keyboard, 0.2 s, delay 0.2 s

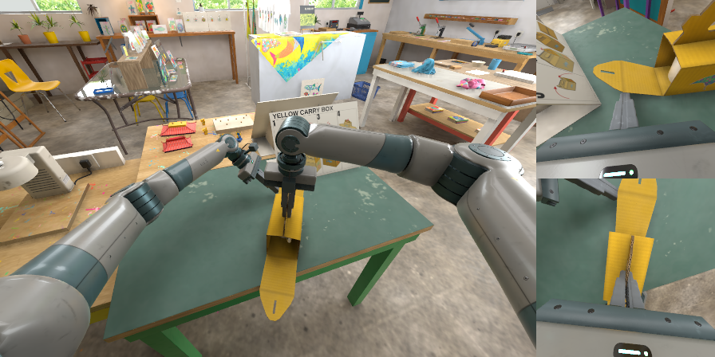R 57 489 420, 0 100 0, 98 0 -18, 3. L 32 575 613, 70 70 -12, -17 0 -99, 0. Base. Head 10 40. Camera 613, 0 65 76, 100 0 0

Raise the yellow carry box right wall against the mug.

R> x2 L> a1 r8 s11 l3
